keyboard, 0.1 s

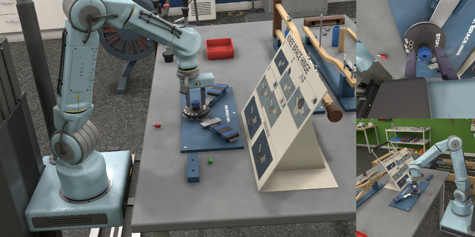R -20 666 1362, -1 100 0, 100 1 7, 35. Base. Camera 1527, -4 47 88, 100 9 0

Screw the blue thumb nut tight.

> d1 s3 q11
